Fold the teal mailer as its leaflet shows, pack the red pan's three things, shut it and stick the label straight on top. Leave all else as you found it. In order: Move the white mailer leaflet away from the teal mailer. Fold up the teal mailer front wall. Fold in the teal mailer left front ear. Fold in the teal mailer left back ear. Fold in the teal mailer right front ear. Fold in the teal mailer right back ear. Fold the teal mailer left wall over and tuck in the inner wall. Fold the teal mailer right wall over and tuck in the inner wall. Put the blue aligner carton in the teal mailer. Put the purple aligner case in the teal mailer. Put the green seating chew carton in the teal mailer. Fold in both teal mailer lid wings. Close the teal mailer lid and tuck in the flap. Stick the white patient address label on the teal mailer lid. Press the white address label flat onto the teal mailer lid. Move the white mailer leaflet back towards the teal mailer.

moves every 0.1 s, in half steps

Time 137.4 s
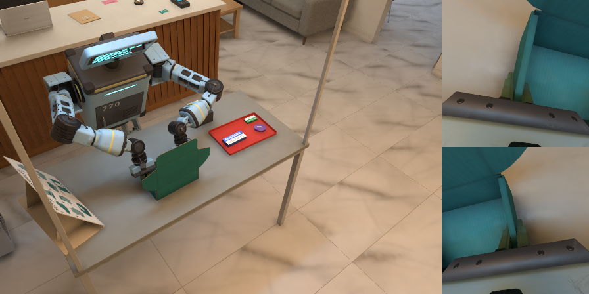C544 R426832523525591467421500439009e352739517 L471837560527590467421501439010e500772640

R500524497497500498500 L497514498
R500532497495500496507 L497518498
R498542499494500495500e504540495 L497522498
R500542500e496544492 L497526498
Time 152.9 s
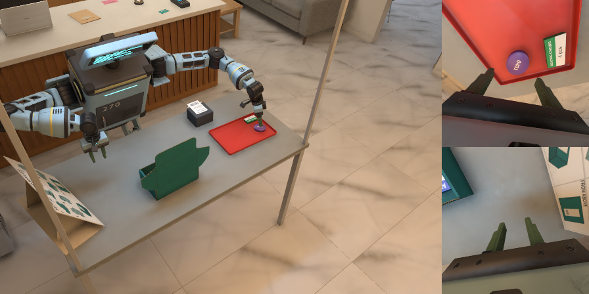C544 R371797533500600501417500444040e296726519 L570824642526597499502501600087e502755696

L507558500500496500500
L504568501500496500500
L503560500
L500540500
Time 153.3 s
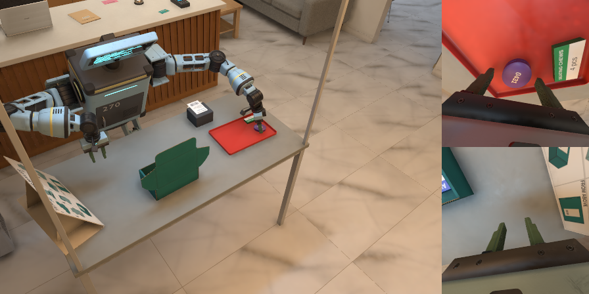C544 R371797533500600501417500444040e296726519 L571837642526597500500500600087e503758692

L498520499
hold
hold
L502500501500500500496
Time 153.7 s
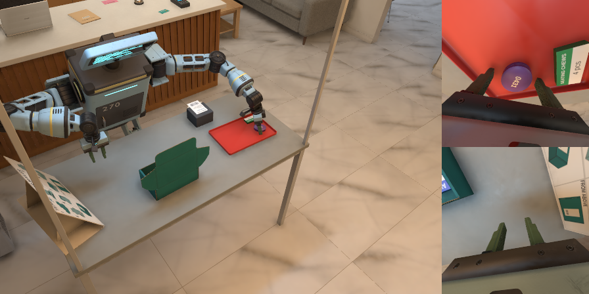C544 R371797533500600501417500444040e296726519 L571839642526597499500501600087e503759692

hold
L500502500500500500496
hold
L498500499500500500496
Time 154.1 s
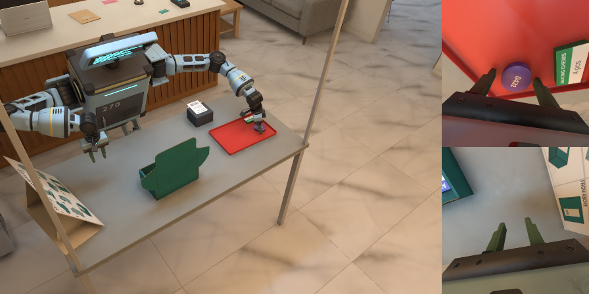C544 R371797533500600501417500444040e296726519 L571839643526597500500500600075e503759692

hold
L500500500500500500496
hold
L502500501500500500496
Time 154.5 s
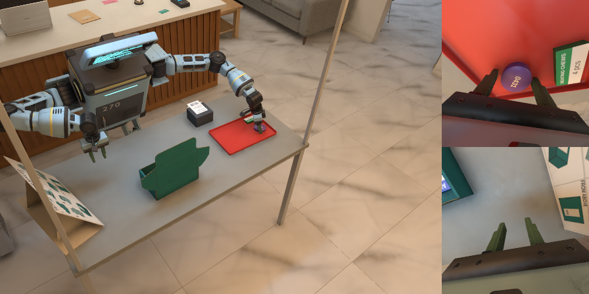C544 R371797533500600501417500444040e296726519 L571839642526597500500500600067e503759692

hold
L500500500500500500496
hold
L500500500500500500496
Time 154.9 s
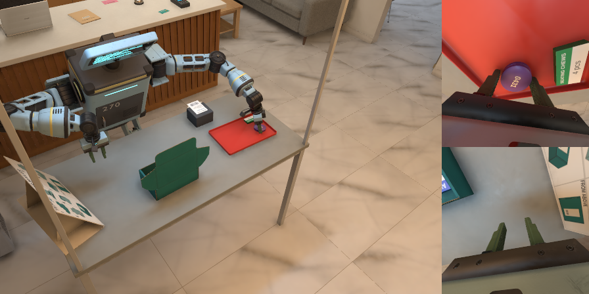C544 R371797533500600501417500444040e296726519 L571839642526597500500500600059e503759692

hold
L500500500500500500496
hold
L500500500500500500496
hold
L500500500500500500496
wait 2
L500450500
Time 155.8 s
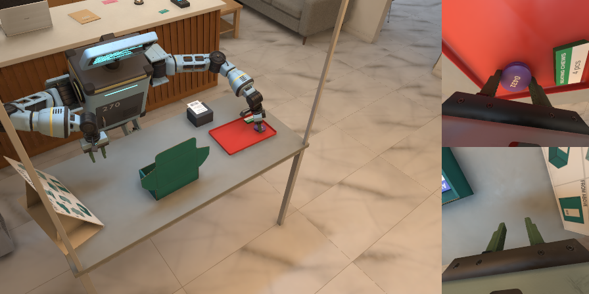C544 R371797533500600501417500444040e296726519 L571839642526597500500500600057e503759692

L498400499500498500500
L492382497
L484396491500498500500
L469418478500494500500
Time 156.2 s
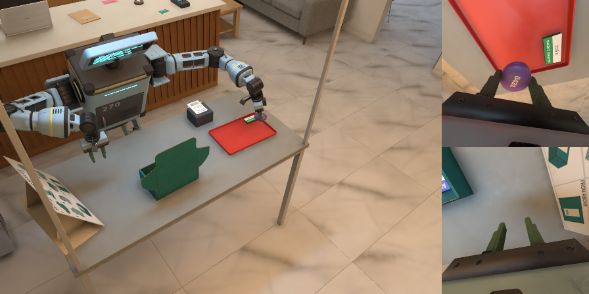C544 R370797533500600501417500444040e296726519 L569817641526596500499501600057e501754697

L451442465502490501500
L431466448500488503500
L418484436500486503500e505490486
L408496429502486501500e508488479
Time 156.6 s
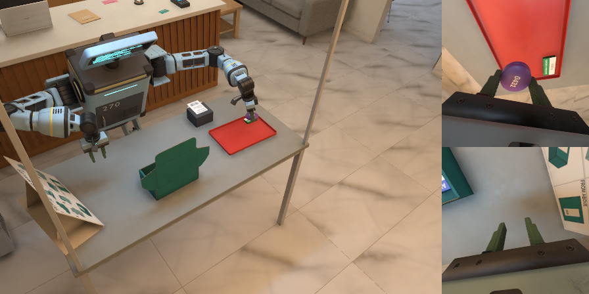C544 R371797533500600500417500444040e296726519 L553808629526597502488501599057e501753696

L405498427500486500500
L405502427502486501500
L405500427500484503500
L405502427500484503500
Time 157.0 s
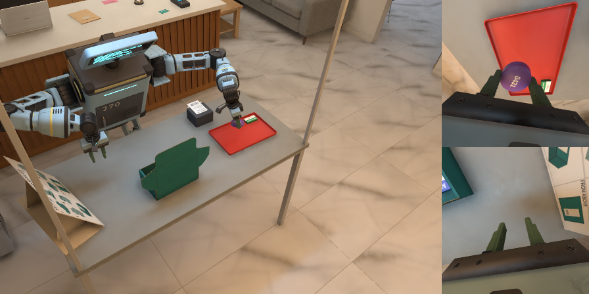C544 R371797533500600501417500444040e296726519 L532808613525597506477500597057e504751687

L405500427500486500500
L405500427500486500500e512490429
L404500428499484502500e508490417
L404498428500484503500e504492412
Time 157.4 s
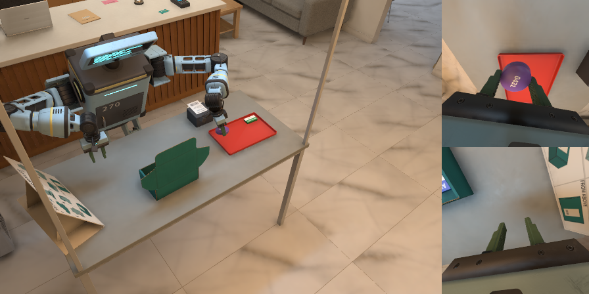C544 R371797533500600501417500444040e296726519 L511808597524597508466501594057e507750672

L405500427502486501500e499494406
L405500427500486500500e493494401
L405500427500484500500
L405500429500484500500
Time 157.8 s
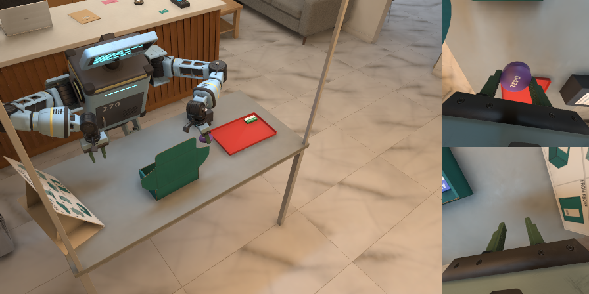C544 R371797533500600501417500444040e296726519 L490808581524597511456500590057e505749650

L405498427499486502500
L405500427499486502500e462496399
L405500427500486500500
L405498427500486500500
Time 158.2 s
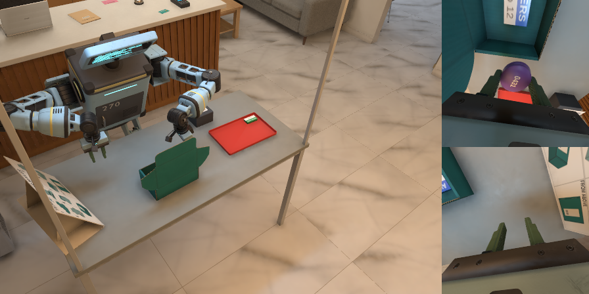C544 R371797533500600501417500444040e296726519 L470808565522597514446500584057e497749628

L406502429500486503500
L415512434499486502500
L429522444500488500500
L459516468
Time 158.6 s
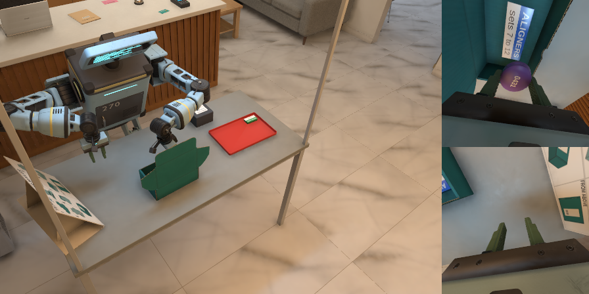C544 R370797533500600501417500444040e296726519 L452811552520597516439499579057e484752609

L487506491
hold
L502500501
hold
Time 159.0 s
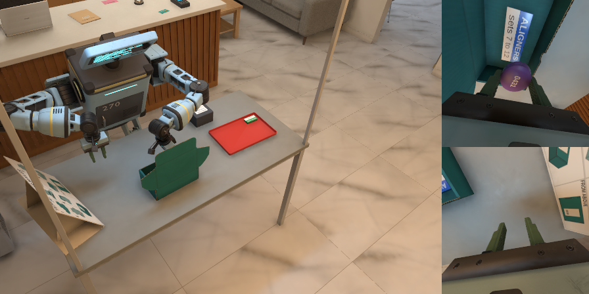C544 R371797533500600501417500444040e296726519 L452811552520597516439500579057e483753608

hold
L506528492e496506495
L512556487
L513568485
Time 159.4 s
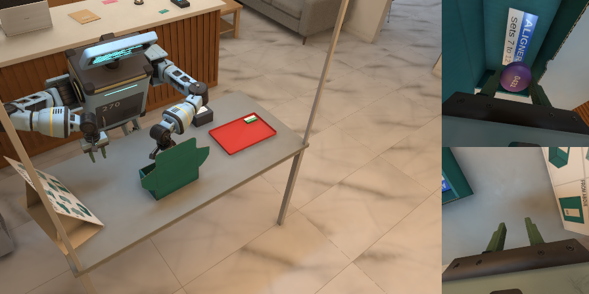C544 R371797533500600501417500444040e296726519 L454819550520597516439500579057e482755607

L509564487
L506562492
L502556497
L500540500
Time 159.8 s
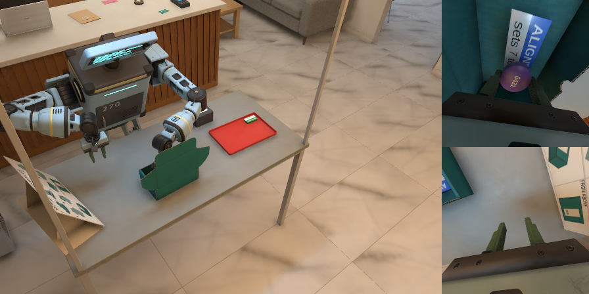C544 R371797533500600501417500444040e296726519 L455830548520597516439500579057e480762606

L500522500498500499518
hold
hold
L500500500
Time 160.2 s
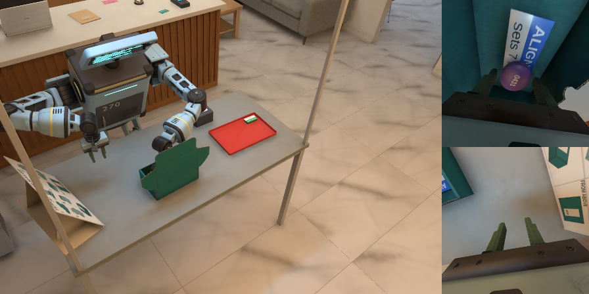C544 R371797533500600501417500444040e296726519 L455833548521597515439501579075e480764606

L500494500
L499456502e506472502
L496412505e509448504
L491390513e513440509
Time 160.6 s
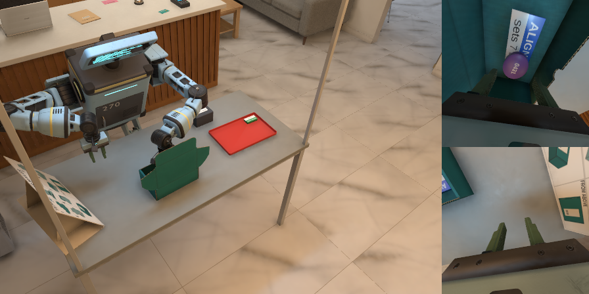C544 R371797533500600501417500444040e296726519 L454820549521597515439501579075e481758607

L490398527500498500500e519446518
L521442552499486502500e542470545
L561486573496474502503
L581512586496468502500
